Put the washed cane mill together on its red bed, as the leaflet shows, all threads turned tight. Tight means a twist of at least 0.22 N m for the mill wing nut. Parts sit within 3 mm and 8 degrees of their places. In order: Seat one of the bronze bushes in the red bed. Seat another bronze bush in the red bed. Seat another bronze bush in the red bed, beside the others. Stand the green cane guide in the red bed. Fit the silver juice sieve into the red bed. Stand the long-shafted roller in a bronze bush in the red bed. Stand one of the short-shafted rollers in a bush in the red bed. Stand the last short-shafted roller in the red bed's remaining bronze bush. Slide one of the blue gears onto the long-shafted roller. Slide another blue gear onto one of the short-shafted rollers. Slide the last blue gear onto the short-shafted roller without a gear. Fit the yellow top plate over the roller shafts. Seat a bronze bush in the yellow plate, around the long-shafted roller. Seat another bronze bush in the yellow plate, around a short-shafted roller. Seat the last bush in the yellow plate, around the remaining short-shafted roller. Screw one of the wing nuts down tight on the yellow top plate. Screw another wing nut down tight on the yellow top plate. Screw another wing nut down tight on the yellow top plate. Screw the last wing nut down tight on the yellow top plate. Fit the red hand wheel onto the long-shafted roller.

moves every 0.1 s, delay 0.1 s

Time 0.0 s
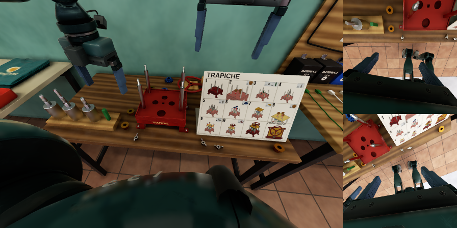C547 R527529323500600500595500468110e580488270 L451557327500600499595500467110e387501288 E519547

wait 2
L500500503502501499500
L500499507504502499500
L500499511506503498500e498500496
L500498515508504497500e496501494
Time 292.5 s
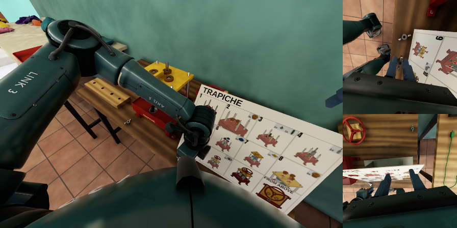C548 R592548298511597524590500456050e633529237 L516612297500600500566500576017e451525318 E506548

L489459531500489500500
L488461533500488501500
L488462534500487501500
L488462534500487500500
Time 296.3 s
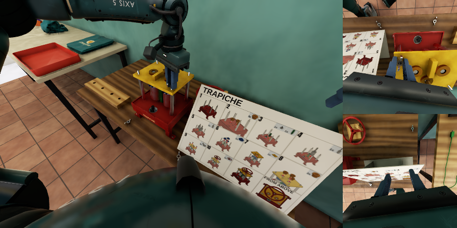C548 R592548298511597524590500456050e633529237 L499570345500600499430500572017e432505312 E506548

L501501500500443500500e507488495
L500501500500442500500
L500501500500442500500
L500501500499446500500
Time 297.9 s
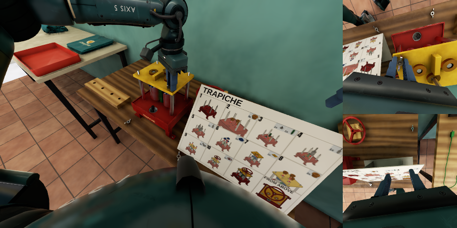C548 R592548298511597524590500456050e633529237 L499571345500600499464501593017e432507313 E506548

L500501500500555500500e499508503
L500501500500556500500
L500501500500556500500
L500501500500556500500
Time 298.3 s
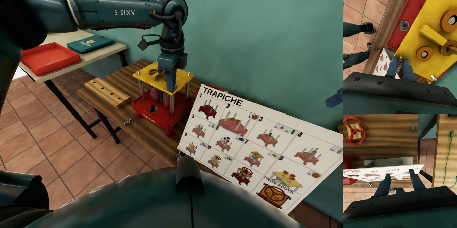C548 R592548298511597524590500456050e633529237 L499571345499600499545501589017e431511314 E506548

L500501500500555500500e499506502
L500501500499555500500
L500501500500556500500
L500501500500556500500
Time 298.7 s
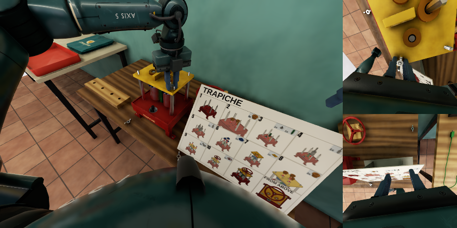C548 R592548299511597524590500456050e633529237 L499572346500600499596501528017e431515315 E506548

L500501500500555500500
L500501500500555500500
L499501499500556500500e499504501
L499501500500552500500
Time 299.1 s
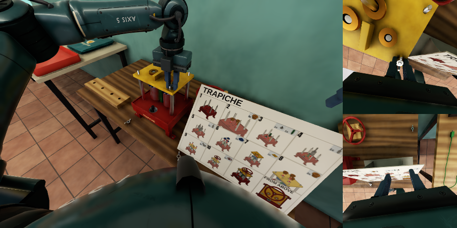C548 R592548298511597524590500456050e633529237 L499572346500600499586500448017e430518316 E506548

L499501500500533500500
L499501500500512500500
hold
hold
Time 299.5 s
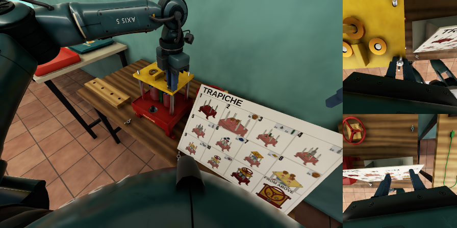C548 R592548298511597524590500456050e633529237 L499572345500600499559499419017e430519316 E506548

L499501500499499500535
hold
L499501500500500500500
hold
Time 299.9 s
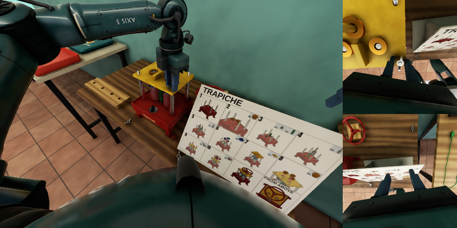C548 R592548298511597524590500456050e633529237 L499572345500600499559499419032e430520316 E506548

hold
hold
hold
hold
L500499500500488500500
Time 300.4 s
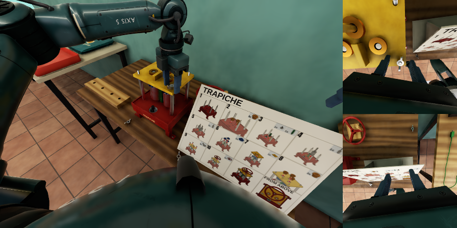C548 R592548298511597524590500456050e633529237 L499572345500600499559499419052e430520316 E506548

L500500500500466501500
L500500500500451501500
L501500500500447500500e501492498
L500500500500446500500
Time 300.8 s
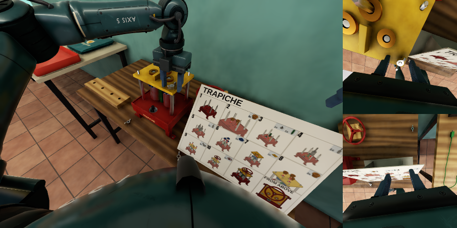C548 R592548298511597524590500456050e633529237 L499572345499600499591500460052e430519316 E506548

L500500500500446500500
L500500500500445500500
L500499500500446500500e500491497
L500500500500447500500
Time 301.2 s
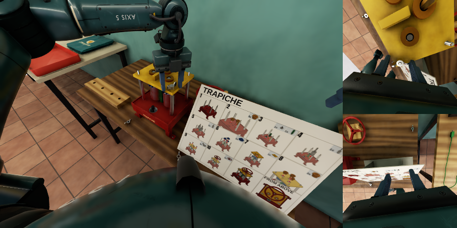C548 R592548298511597524590500456050e633529237 L499572345499600499592501539052e430516315 E506548

L500500500500446500500
L500500500500446500500
L500500499500446500500e501489496
L500500499500446500500
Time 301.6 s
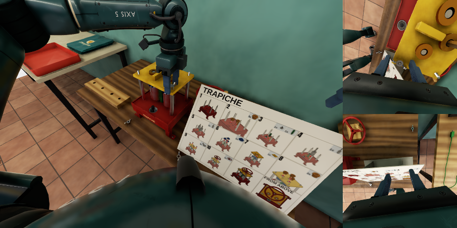C548 R592548298511597524590500456050e633529237 L499572345499600499536501593052e431512314 E506548

L500500500500446500500
L500500500500446500500
L500500500500446500500
L500500500500446500500e504489496
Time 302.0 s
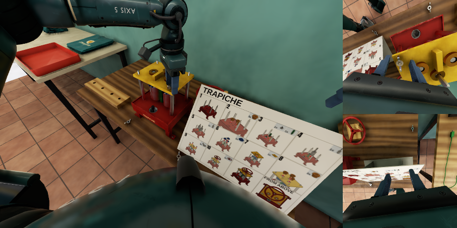C548 R592548298511597524590500456050e633529237 L499572345500600499458501591052e432508313 E506548

L500500500500446500500
L500500500500458500460
L500500500500480500460
L500500500500495500460
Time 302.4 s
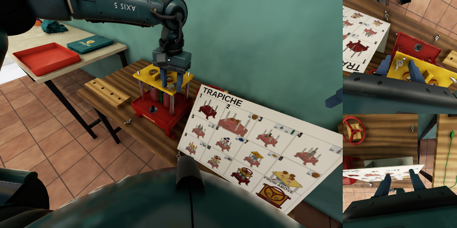C548 R592548298511597524590500456050e633529237 L499572345500600499411500545043e433504311 E506548

L500500500500499500468
hold
hold
hold
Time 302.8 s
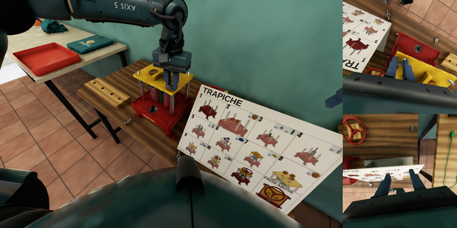C548 R592548298511597524590500456050e633529237 L499572345500600499410500543016e433504311 E506548

hold
L500500500500513500500
L500500500500534500500
L499500500500549500500
L499500500500555500500e498508503
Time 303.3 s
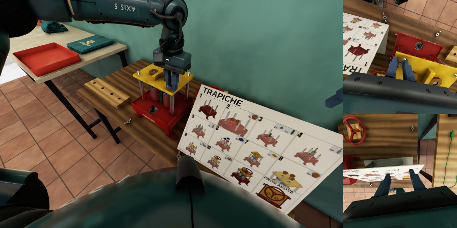C548 R592548298511597524590500456050e633529237 L499572345500600499422501563016e433506312 E506548

L499500500500555500500
L500500500500555500500
L500500500500555500500
L500500500500555500500
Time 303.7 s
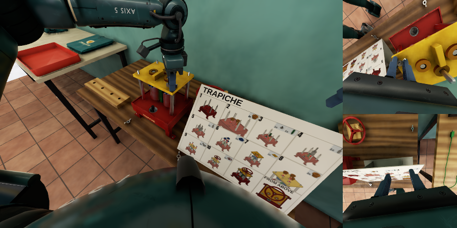C548 R592548298511597524590500456050e633529237 L499572345499600499492501600016e432509313 E506548

L500500500500555500500e498507502
L500500500500554499500
L500500500500555499500
L500500500500555500500
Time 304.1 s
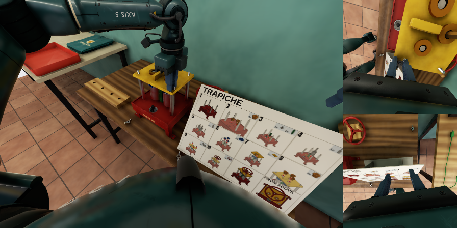C548 R592548298511597524590500456050e633529237 L499572345499600499567501574016e431513315 E506548

L500500500500555500500e500505502
L500500500500555500500
L500500500500555500500
L500500500500555500500
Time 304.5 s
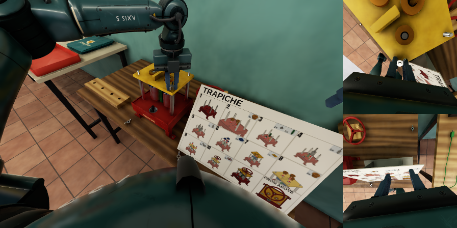C548 R592548299511597524590500456050e633529237 L499572345499600499600501502016e430517316 E506548

L500500500500555499500
L499500500500556499500e499504501
L499500500500543500500
L499500500500521500500
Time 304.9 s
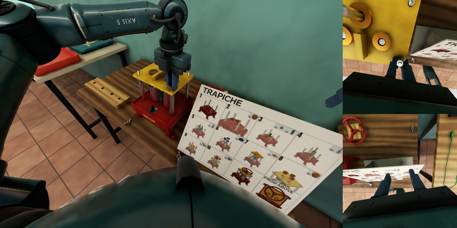C548 R592548298511597524590500456050e633529237 L499572345500600499569499428016e430520316 E506548

hold
hold
L499499500500499500536
hold
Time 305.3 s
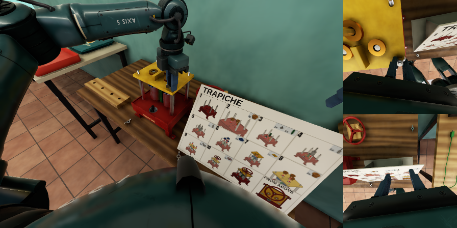C548 R592548298511597524590500456050e633529237 L499572345500600499554499416016e430520316 E506548

L500500500500500500500
hold
hold
L500500500
